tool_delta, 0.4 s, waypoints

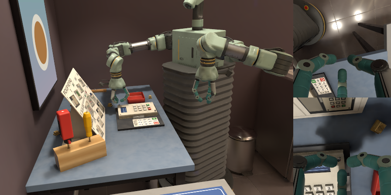R -182 531 1352, 1 100 1, 43 -1 90, 19, tips 0 -18 132, 15 9 132, -15 9 132. L 242 398 1017, 0 100 0, 41 0 -91, 25, tips 0 20 147, 18 -10 147, -18 -10 147. Base. Camera 1446, -1 35 94, 100 4 0

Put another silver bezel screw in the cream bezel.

R621581503500500500499t500500500i499499500m500500500 L500499500500500500499t500500500i500500500m501500500 B500500500
